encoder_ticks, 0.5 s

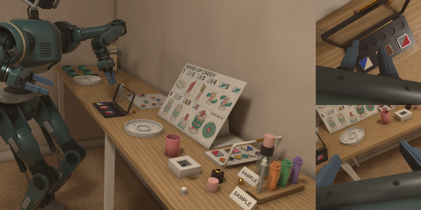R joints -10 34 53 126 -91 81 -29, 385 -404 225, 83 44 -35, 47 -88 -1, 110. L joints 106 37 -106 130 -107 79 96, 400 110 137, 38 1 -92, 3 -100 0, 36. Torso joints 353. Base. Camera 1028 -1266 509, -25 92 -31, 96 28 7
1938,2434,2650,3476,1012,2966,1719,110,3253,2470,843,3522,831,2945,3146,36,353,0,0,2048

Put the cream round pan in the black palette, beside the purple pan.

1938,2433,2650,3475,1012,2966,1718,110,3258,2572,858,3356,886,2911,2883,36,353,0,0,2048
